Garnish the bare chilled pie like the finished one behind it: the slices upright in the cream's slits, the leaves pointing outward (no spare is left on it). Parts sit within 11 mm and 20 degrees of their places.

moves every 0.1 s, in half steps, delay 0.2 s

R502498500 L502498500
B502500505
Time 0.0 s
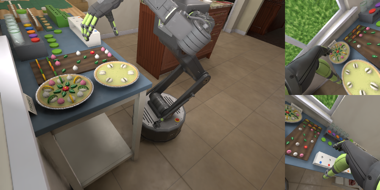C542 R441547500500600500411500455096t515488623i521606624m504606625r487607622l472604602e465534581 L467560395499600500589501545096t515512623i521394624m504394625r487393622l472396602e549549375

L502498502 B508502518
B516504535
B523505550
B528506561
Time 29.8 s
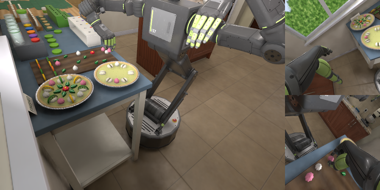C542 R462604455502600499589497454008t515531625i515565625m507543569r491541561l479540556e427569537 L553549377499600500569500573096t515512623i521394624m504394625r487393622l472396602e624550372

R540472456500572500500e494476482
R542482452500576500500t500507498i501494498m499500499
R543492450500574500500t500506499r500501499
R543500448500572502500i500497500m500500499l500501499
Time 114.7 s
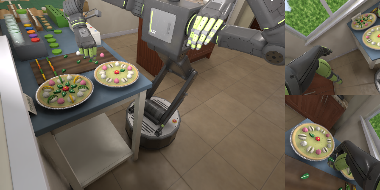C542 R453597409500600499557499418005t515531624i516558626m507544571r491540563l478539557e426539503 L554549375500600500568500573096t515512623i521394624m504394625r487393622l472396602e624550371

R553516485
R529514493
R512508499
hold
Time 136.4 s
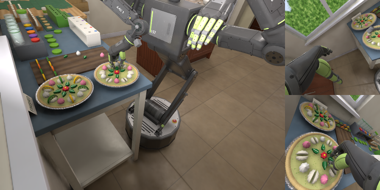C542 R478608414498600499401498487006t515531625i516560626m506544571r490541563l478539557e450528461 L554549374499600500568500573096t515512623i521394624m504394625r487393622l472396602e624550370

Rt500499500i499504500r500500502l500500502
Rm500500502
Rm500500502r500500502
R500490504t500501499l501500501
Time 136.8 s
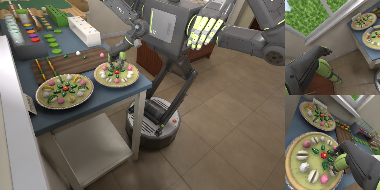C542 R478608414498600499401498487013t515527625i515565626m506544572r490541564l478539558e450528461 L554549375499600500568500573096t515512623i521394624m504394625r487393622l472396602e624550370

R500478504
R500466502
R498460502t500498500i500502500
R489464509
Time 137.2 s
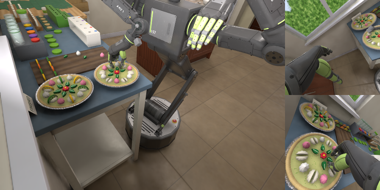C542 R478606414498600499401498487012t515528624i515566625m506544574r490541566l479539559e450527462 L554549374499600500568500573096t515512623i521394624m504394625r487393622l472396602e624550370

R475470516
R449478533500504498500e467484551
R424484549500506498500
R401492562500506500500
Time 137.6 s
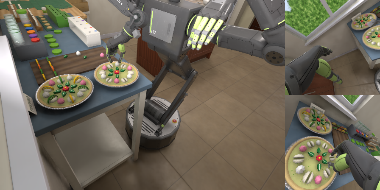C542 R476599416498600498401498487014t515527624i515567625m506544574r490541566l479539559e448524467 L554549374499600500568500573096t515512623i521394624m504394625r487393622l472396602e624550370

R386498571500506500500
R380500574500508500500e446516624
R384504573500508500500e459522622
R401524562500506500500e469532599
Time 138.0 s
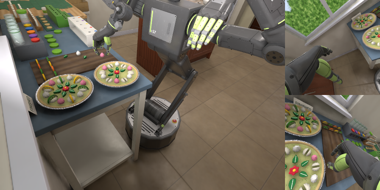C542 R455597428499600498400499492014t515526624i515567625m506544574r490541566l479539559e435524488 L554549375499600500568500573096t515512623i521394624m504394625r487393622l472396602e624549371

R420540550500506502500
R445538535
R466524521500502500500
R485510509500502500500
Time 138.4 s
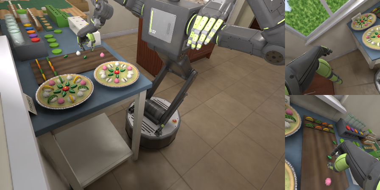C542 R433602442499600498400499497014t515526624i515567625m506544574r490541566l479539559e428531511 L554549375499600500568500573096t515512623i521394624m504394625r487393622l472396602e624550371

hold
hold
hold
hold
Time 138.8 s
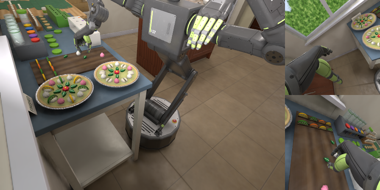C542 R428605445499600498400499498014t515526624i515567625m506544574r490541566l479539559e427534515 L554549375499600500568500573096t515512623i521394624m504394625r487393622l472396602e624550371

hold
hold
R500500500
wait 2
R500498502
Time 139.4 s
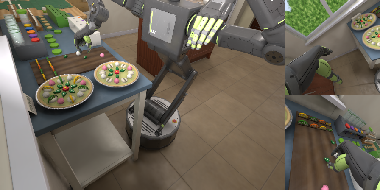C542 R428605445499600498400499498014t515526624i515567625m506544574r490541566l479539559e427534514 L554549375499600500568500573096t515512623i521394624m504394625r487393622l472396602e624550371

R500506502
R500522500
R500532500
R498530500
R498522502t500505500i500495500
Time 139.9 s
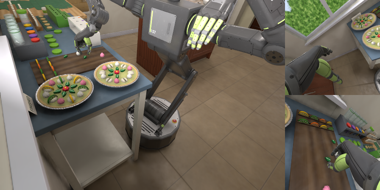C542 R428608445499600499400499498014t515526624i515567625m506544574r490541566l479539559e427535513 L554549375499600500568500573096t515512623i521394624m504394625r487393622l472396602e624550371

R500514502
Ri500495500
Rt501505500i501494500
Ri501494500
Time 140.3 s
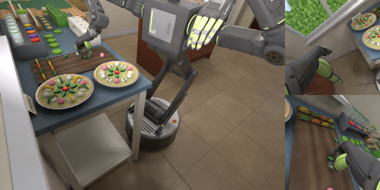C542 R428613444499600498400499498010t515529624i515564626m506544574r490541566l479539559e426537512 L554549375499600500568500573096t515512623i521394624m504394625r487393622l472396602e624550371

Rt500505500i501494500
R500504502t500500499i501496500
R500500502t500503499i501496498m500500499r500500499l500500499
R502492502m500500498r500500498
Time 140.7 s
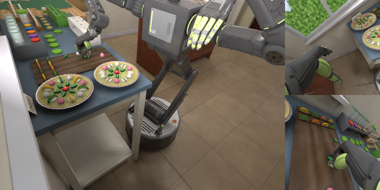C542 R428613444498600498400498498005t515532625i516560626m506544574r490541566l479539559e426537512 L554549375499600500568500573096t515512623i521394624m504394625r487393622l472396602e624550371

R500478502t500506499i500495498m500500497l500500498
R500462502t500505499r500500498
R506458497500496500500
R513466493500490500500
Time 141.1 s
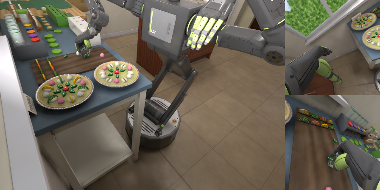C542 R428611444499600499400499498005t515532624i516559625m506544572r490541564l479539558e426537513 L554549375500600500568500573096t515512623i521394624m504394625r487393622l472396602e624550371

R528464481500480500500
R547454469500468500500
R570458453500456500500
R594478437500446500500e515474442
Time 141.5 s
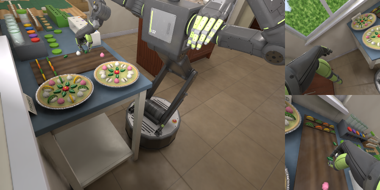C542 R433601441499600498401499487004t515532624i516559626m507544571r490541563l479539557e427533514 L554549375500600500568500573096t515512623i521394624m504394625r487393622l472396602e624550371

R611494425500440500500e518476420
R621498418500436500500e523482409
R621500418500436500500e527490409
R617500421500438498500e532496415
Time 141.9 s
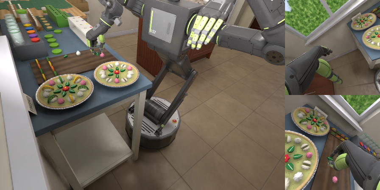C542 R454597426499600499415498447004t515532624i516559626m507544571r490541563l479539557e430528502 L554549375499600500568500573096t515512623i521394624m504394625r487393622l472396602e624550371

R606502430500444498500e531502423
R589508441498452498500e526508435
R564514458498462498500
R540518474498474498500
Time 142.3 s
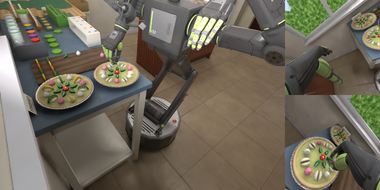C542 R479598409499600499446499416004t515532624i516559626m507544571r490541563l479539557e437526482 L554549374499600500568500573096t515512623i521394624m504394625r487393622l472396602e624550371

R521512486498486500500
R506504495t502505499m500500499r500500499l500500499
hold
hold
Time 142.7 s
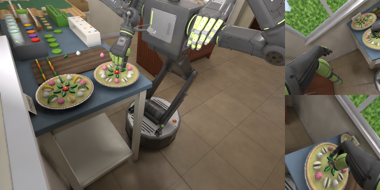C542 R487601403499600498461498408004t515532624i516559626m507544571r490541563l479539557e440529474 L554549375500600500568500573096t515512623i521394624m504394625r487393622l472396602e624550370

hold
hold
hold
R498498504
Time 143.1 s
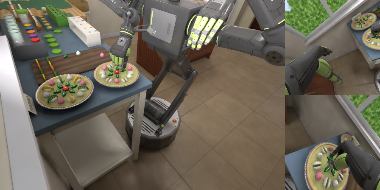C542 R487601403499600498461498408004t516532625i516559626m507544571r490540562l478539556e440529474 L554549375499600500568500573096t515512623i521394624m504394625r487393622l472396602e624550370

hold
hold
Rt499505499
hold
R500506502
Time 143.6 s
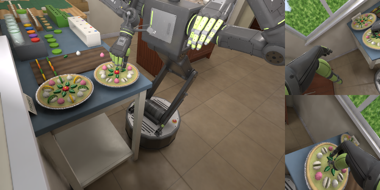C542 R487601404499600498461498408004t516532625i516559626m507544571r490540562l478539556e439529474 L554549375499600500568500573096t515512623i521394624m504394625r487393622l472396602e624550370

R502518502500500498500
R502526502500498498500
R500526502
R500520502t500502500i500498500
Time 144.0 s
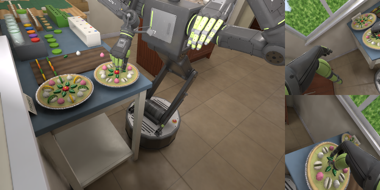C542 R487604404500600498461498408004t515532625i516559626m507544571r490540562l478539556e439530474 L554549375499600500568500573096t515512623i521394624m504394625r487393622l472396602e624550370

R500512502t501500500i500499500
R500504502t500498500i500502500
Rt500496500i500504500
Rt500496500i500505500
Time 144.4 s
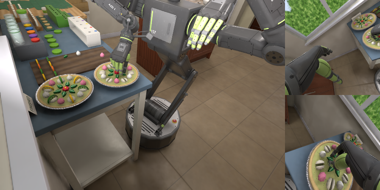C542 R487608403500600498462498408006t515531625i515560626m507544570r490540562l478539556e439533472 L554549374499600500568500573096t515512623i521394624m504394625r487393622l472396602e624550370

Rm500500501r500500501l500500501
Rt500499500m500500502r500500502l500500502
Rt500501499
R498494502m500500502r500500502l501500502
R498484502r500500502
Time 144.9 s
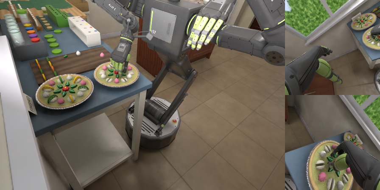C542 R487608403500600498462498408012t515527625i516565626m507544571r490540563l478539557e439534472 L554549374499600500568500573096t515512623i521394624m504394625r487393622l472396602e624550370

R500472502m500500502e505478508
R500462504l500500501
R496462504t500502500i500496499
R490472505500502500500i500495499m500500498r500500499l500500499
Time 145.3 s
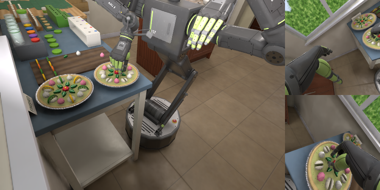C542 R487605403500600498462498408011t515529624i516565626m507544573r490540566l479539559e439531473 L554549374499600500568500573096t515512623i521394624m504394625r487393622l472396602e624550370

R476480506500504502500t500501500i500497499m499500500r500499500l501500500
R459480508500508502500i500501500r500500501
R439482510502510502500m500500501r500500501l500500501
R417490514502510504500e477500550
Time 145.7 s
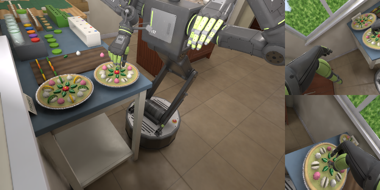C542 R485599404499600498460498408007t515530624i516561625m506544573r490540565l479539559e438528477 L554549375499600500568500573096t515512623i521394624m504394625r487393622l472396602e624550370

R397498518503512506500e473504559
R383500519503516506500e472510561
R372500522505518506500e474514563
R364500523505518506500e478516560
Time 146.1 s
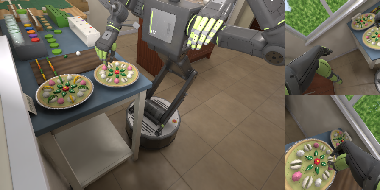C542 R467597407496600500453498412008t515530624i516563625m506544574r490540566l478539560e433528488 L554549375499600500568500573096t515512623i521394624m504394625r487393622l472396602e624550370

R358498524505518506500e481518556
R351498522505520506500e486518544
R352502524505520508500e489518533
R354500524505520508500e492516523
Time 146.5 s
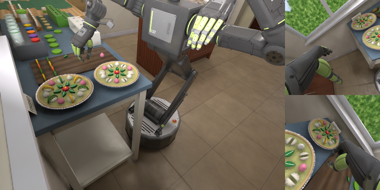C542 R437597411493600504441499419008t515530624i516563625m506544574r490540566l478539560e429532501 L554549375499600500568500573096t515512623i521394624m504394625r487393622l472396602e624550371

R359498521505518506500e493516511
R367498521505518506500e494516499
R381506517505516506500e497514488
R399518516505514506500
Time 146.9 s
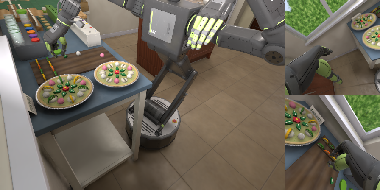C542 R404597417490599509430500429008t515530624i516563625m506544574r490540566l478539560e427536507 L553549375499600500568500573096t515512623i521394624m504394625r487393622l472396602e624550371

R419528512503512506500
R436530508502510504500
R455526508502506502500
R472516505500504502500
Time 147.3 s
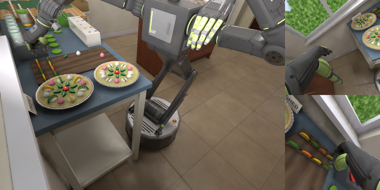C542 R381601421488598514422500437008t515530624i516563625m506544574r490540566l478539560e426540503 L553549375500600500568500573096t515512623i521394624m504394625r487393622l472396602e624550371

R486508503
R496500502500502502500
R500498502
hold
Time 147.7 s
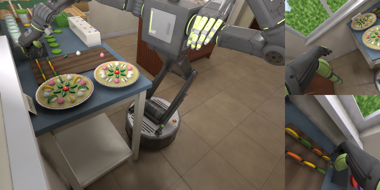C542 R373605422488598516420500440008t515530624i516563625m506544574r490540566l478539560e425544501 L553549375500600500568500573096t515512623i521394624m504394625r487393622l472396602e624550371

hold
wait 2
R502498500
hold
hold
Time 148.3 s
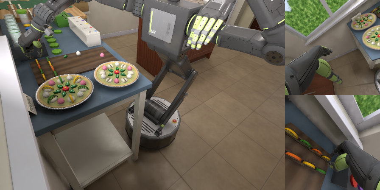C542 R373605422487598516420499440008t515530624i516563625m506544574r490540566l478539560e425544501 L553549375500600500568500573096t515512623i521394624m504394625r487393622l472396602e624550371

hold
R500502502
R500508500498500500500
R500516500
R500520502t500504500i500496500
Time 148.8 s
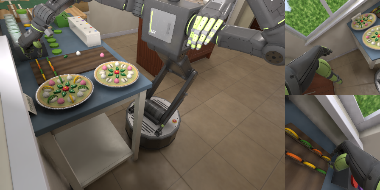C542 R373606422487598516420499440008t515530624i516563625m506544574r490540566l478539560e425544500 L553549375500600500568500573096t515512623i521394624m504394625r487393622l472396602e624550371

R500516502
R500508502i500496500
R500502502t500503500i501495500
Rt500503500
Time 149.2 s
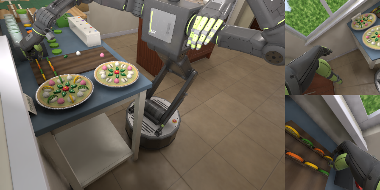C542 R373610421488598515420499440004t515533624i516560625m506544574r490540566l478539560e425546500 L553549375500600500568500573096t515512623i521394624m504394625r487393622l472396602e624550371

Rt500503500i501495500
Rt499503500i500495500
Rt499504500i500495500
R500490502t500502499i500497498r500500499
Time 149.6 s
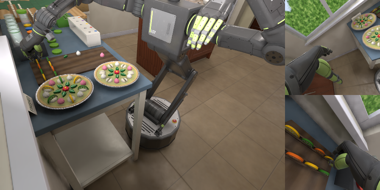C542 R373610421487598515420499440000t515536624i517555626m506544574r490540566l478539560e425546500 L553549375500600500568500573096t515512623i521394624m504394625r487393622l472396602e624550371

R500482502t501507498i501493497m500500498r500500498l501500498
R502466502t502511496i502489495m500500497r500500497l501500497e504480500
R504456502500502500500i502490496m500500497r500500497
R508464501500504500500i502489496m500500497r500500497l501500497
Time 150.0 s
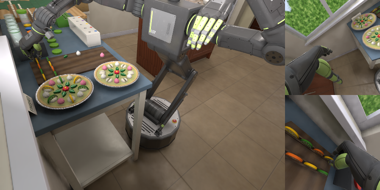C542 R373608421487598515420499440000t515537624i516554625m506544573r490540565l479539559e425545500 L553549375500600500568500573096t515512623i521394624m504394625r487393622l472396602e624550371

R516476502500506500500m500500497r500500497
R528472501500510500500m500500497r500500497l501500498
R544462502500514500500t501510497m500500497r500500497l500500498
R566466502500520500500
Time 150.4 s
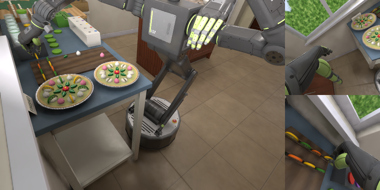C542 R376601422488598516418499443000t515537624i517554625m507544569r490540561l479539556e426541501 L553549375500600500568500573096t515512623i521394624m504394625r487393622l472396602e624550371

R589478504500526502500m500500497r500501497l500500498
R609488504500530502500e514466483
R623494504500534502500e519464470
R633496503500538500500m500501497r499501499l500501499e524468456
